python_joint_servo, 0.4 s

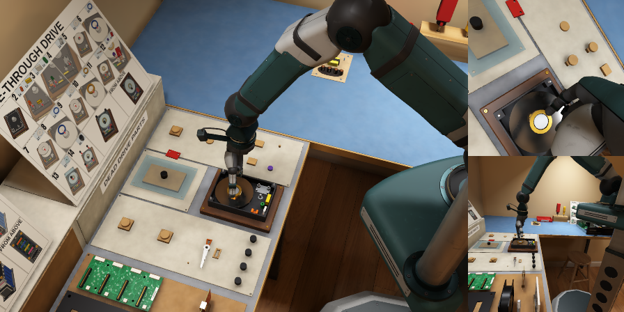R joints -46 51 101 28 67, 375 375 75, -55 23 -80, 74 -29 -60, 51, tips 15 1 124, 15 91 125, 6 43 74. Torso joints 740. Base. Camera -340 606 1145, 59 -19 -79, -31 -95 0
arm.servo_j([-0.796, 0.885, 1.769, 0.480, 1.178])
arm.gripper.move(0.051)
arm.move_thumb(0.015, 0.001, 0.124)
arm.move_index(0.015, 0.091, 0.125)
arm.move_middle(0.006, 0.043, 0.074)
torso.move(0.740)
base.move(0.000, 0.000, 0.000)

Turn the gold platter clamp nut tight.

arm.servo_j([-0.832, 0.866, 1.829, 0.450, 2.162])
arm.move_thumb(0.016, 0.002, 0.124)
arm.move_index(0.015, 0.091, 0.126)
